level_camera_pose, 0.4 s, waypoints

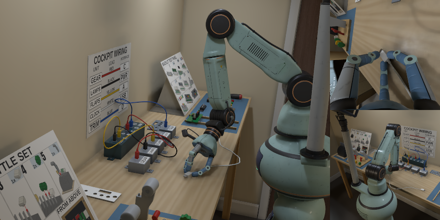R 137 620 1347, -46 64 -62, 38 77 52, 20, tips 0 -22 146, 15 5 146, -14 4 146. Base. Camera 636, 2 29 96, 100 -7 0
R534655587454564438538577552020t500500500i500500500m500500500 B500500500

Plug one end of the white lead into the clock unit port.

R534653587455565439538576552005t500501500i493502498m508500497
